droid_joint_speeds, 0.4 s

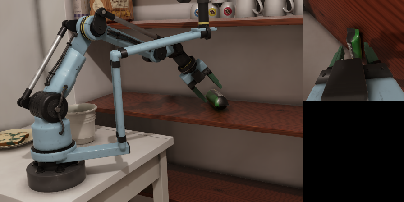R joints 59 40 114 -19 54 130, 263 -557 70, 7 -64 -77, 8 77 -63, 63. Camera -1015 -71 380, 95 -20 -24, -21 -97 -6

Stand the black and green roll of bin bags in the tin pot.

[0.10, 0.53, -0.36, 0.35, 0.29, -0.18, 0.33]
